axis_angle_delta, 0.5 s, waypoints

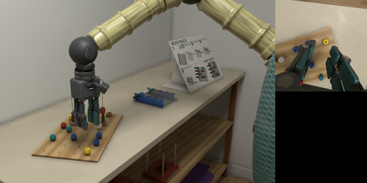R 685 216 127, 0 -1 -100, 26 97 -1, 36. Base. Camera 97 914 541, 47 -82 -33, -87 -50 1

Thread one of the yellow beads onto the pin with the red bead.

position: -0.6 1.5 -0.9; rotation: 0.80 -0.13 -0.59 0.8
base: 0.0 0.0 0.0
